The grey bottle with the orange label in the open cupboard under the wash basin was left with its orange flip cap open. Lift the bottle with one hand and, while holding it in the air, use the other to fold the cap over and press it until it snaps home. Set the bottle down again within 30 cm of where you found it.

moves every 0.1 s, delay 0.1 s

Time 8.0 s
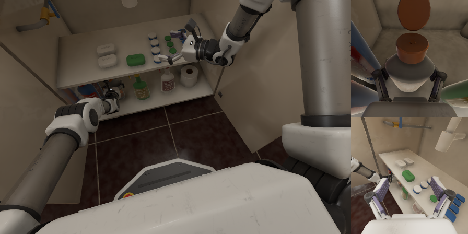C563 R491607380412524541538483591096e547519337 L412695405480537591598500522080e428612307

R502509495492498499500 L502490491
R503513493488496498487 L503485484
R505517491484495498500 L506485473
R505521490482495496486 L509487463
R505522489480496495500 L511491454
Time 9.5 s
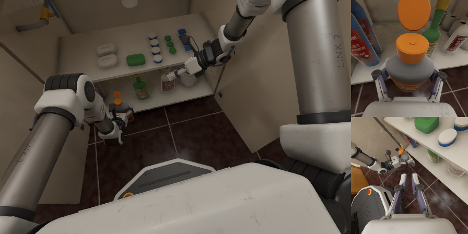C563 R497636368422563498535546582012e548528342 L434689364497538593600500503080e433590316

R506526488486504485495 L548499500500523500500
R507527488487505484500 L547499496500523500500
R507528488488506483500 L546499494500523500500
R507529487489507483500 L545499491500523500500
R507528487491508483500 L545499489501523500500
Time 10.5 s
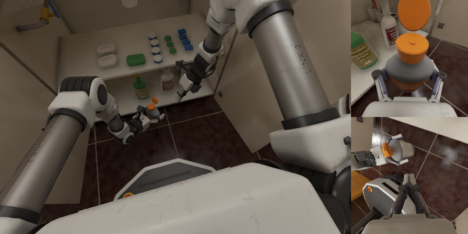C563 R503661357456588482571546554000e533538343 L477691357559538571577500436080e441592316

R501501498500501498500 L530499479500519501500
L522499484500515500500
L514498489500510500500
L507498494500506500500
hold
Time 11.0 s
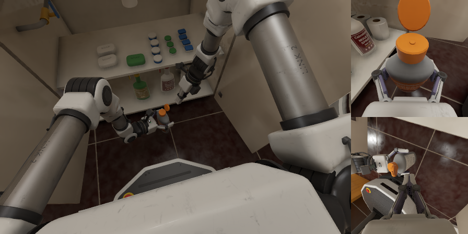C563 R504663357459589482573544552000e532539343 L489692349576538553557499418080e443593315

hold
hold
hold
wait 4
R496500497
R491501494
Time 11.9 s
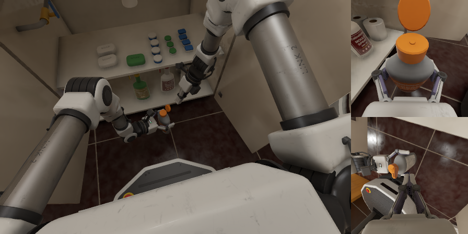C563 R504663357459589482573544552000e532539343 L490691348577538551555500417080e444592315

R485502490
R481501487
R478499486
R478496486
R479495486
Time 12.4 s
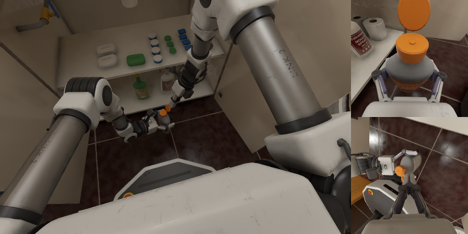C563 R496663352460590482573544552000e523539340 L490691348577538551555500417080e444592315

R480496486
R481498487
R482501489
R486504491
R490506493
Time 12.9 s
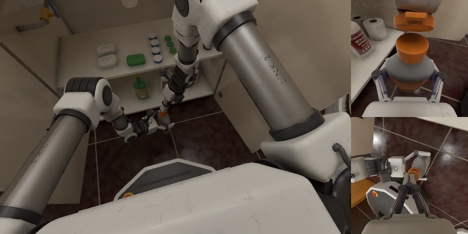C563 R486663346460590482573543552000e512538334 L490691348577538551555500417080e444592315

R495507496
R497507498
R499506499
R500505499
R500502499
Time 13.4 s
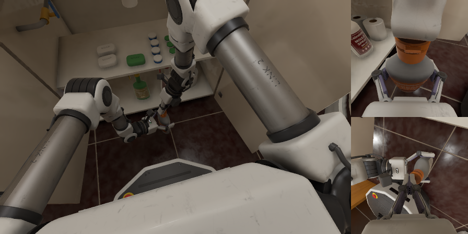C563 R484666345459590482573544552000e509541333 L490692348577537551555499417080e443593315

R501498500
R503491501
R506484502
R513478505
R519476508
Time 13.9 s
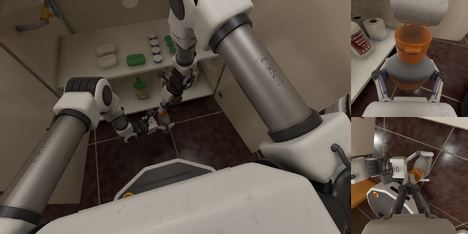C563 R486662345459590482573544552000e510539333 L490691348577538551555500417080e444592315

R519480508
R515485506
R509492503
hold
hold
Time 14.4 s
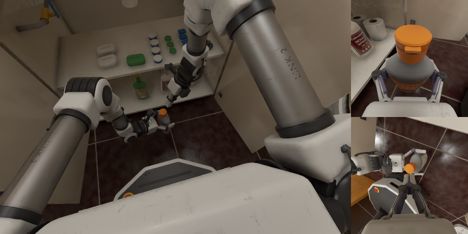C563 R493655348459589482573544552000e518531334 L490691348577538551555500417080e444592316

hold
hold
L496498503501498500500
L492498506501495500500
L483497512500489500500
L476497516500485500500
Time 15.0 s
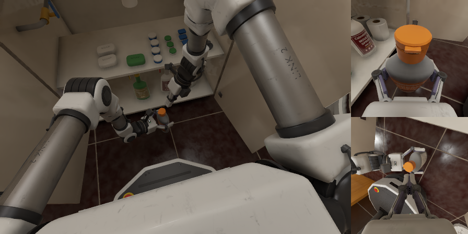C563 R493655348459590482573544552000e518531334 L488691350575537554559500419080e443593315

R500499499 L469496520500481500500
L465497521500479500500
L461496520500477501500
L460497517500477501500
L458496515500477501500
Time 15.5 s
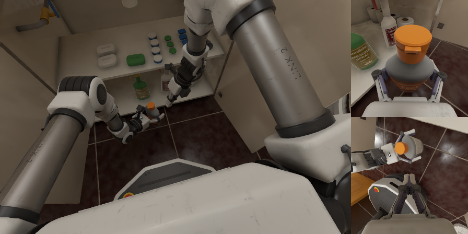C563 R493655348459590482573544552000e518531334 L473691359554538575581500441080e440592316

L456496513500478500500
L455496511500478500500
L454496508501477500500
L454496505500477500500
L453496503500477500500
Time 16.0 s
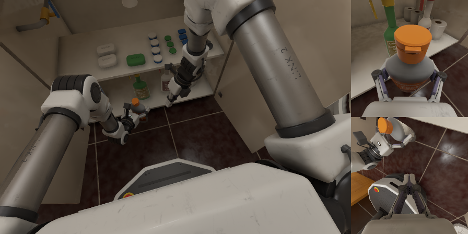C563 R493655348459590482573544552000e519531334 L452690364524537590596500474080e436591316

L452496500500477500500
L452496498500477500500
L454496497500479500500
L456497500500480501500
L463498509500484501500
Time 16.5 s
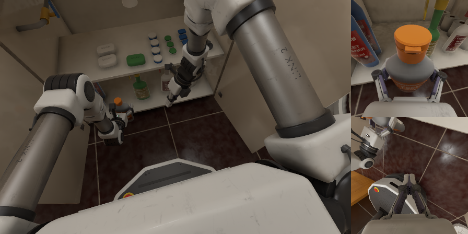C563 R493655348459590482573544552000e519531334 L430689364492537592600500508080e433590316

L471498521500488500500
L479499534
L484499544500497500500
L488499549
L489498551
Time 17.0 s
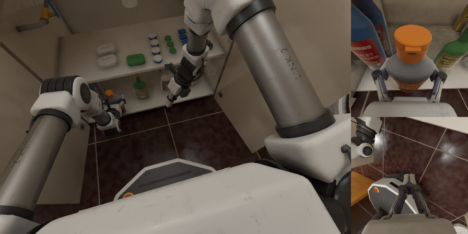C563 R493655348459590482573544552000e519531334 L419690376479537591598501522080e429592315

L489499550
L489500547
L491502540
L493504532
L496505520
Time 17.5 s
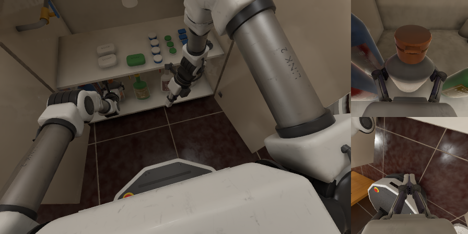C563 R493655348459590482573544552000e519531334 L413692400479537590597501522080e428602312

L498505510
L499504503
L500502501
L500500500
hold
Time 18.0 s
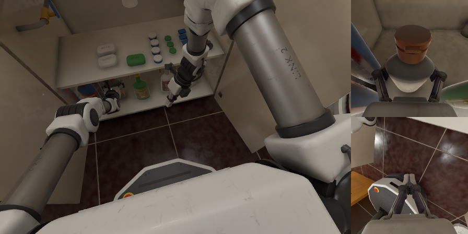C563 R493655348459590482573544552000e519531334 L412695405479537590598501522080e428612307

hold
L501501499500500500516
hold
hold
hold
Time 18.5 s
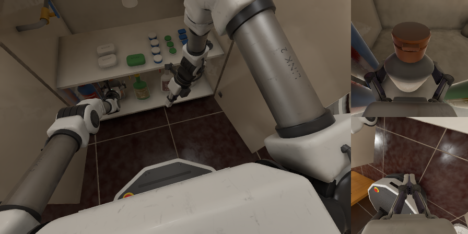C563 R493655348459590482573544552000e519531334 L412695405479537590598500522095e428613307

L500498498
L501498495
L502497490
L504496482
L506496473
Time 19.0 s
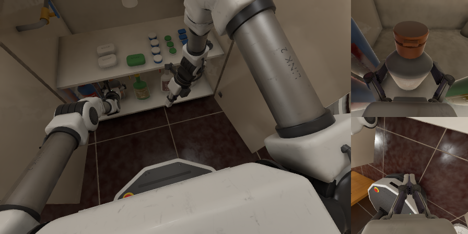C563 R493655348459590482573544552000e519531334 L413695403479537591598500522096e428611308

L508493465
L510491459
L510488456
L510487457
L507489466
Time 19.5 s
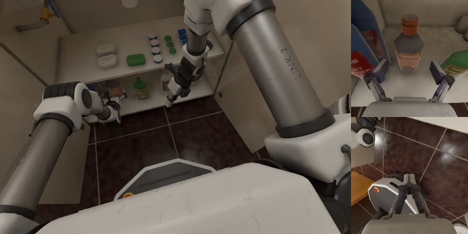C563 R493655348459589482573544552000e519531334 L417691385479537590598500522096e428596314

L505493478
L502497489
hold
hold
L500499499
hold
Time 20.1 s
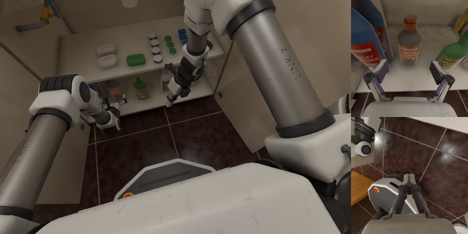C563 R493655348459590482573544552000e519531334 L419689377479537591598500522096e429591316

hold
hold
hold
hold
hold
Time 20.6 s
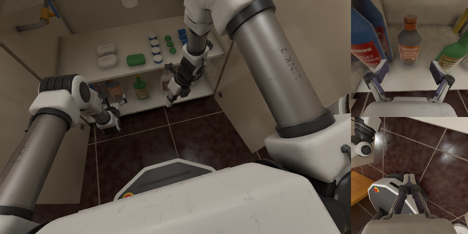C563 R493655348459590482573544552000e519531334 L419689377479537591598500522096e429591316

hold
hold
hold
hold
hold
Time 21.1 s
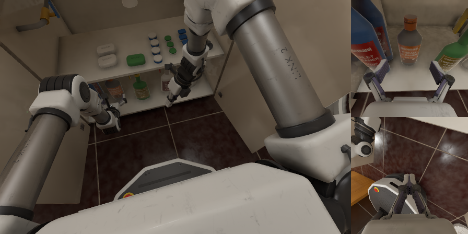C563 R493655348459590482573544552000e519531334 L419689377479537591598500522096e429591316

done
